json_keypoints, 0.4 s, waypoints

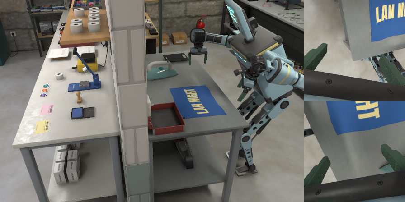R 442 -148 202, 0 1 -100, 100 0 0, 110. L 396 462 282, 20 -27 -94, -38 -91 18, 110. Base. Camera 1096 1687 1074, -13 -83 -53, -99 17 -2
{"right": {"points": [442.6, -148.9, 322.1, 377.2, -147.3, 202.3, 507.2, -147.8, 201.9]}, "left": {"points": [371.8, 495.0, 395.0, 371.6, 403.1, 294.1, 420.7, 521.0, 270.3]}, "base": [0.0, 0.0, 0.000]}

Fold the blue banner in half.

{"right": {"points": [442.6, -148.8, 322.4, 377.2, -147.2, 202.6, 507.2, -147.8, 202.2]}, "left": {"points": [399.7, 457.1, 346.5, 366.3, 369.1, 247.8, 463.4, 452.7, 225.9]}}
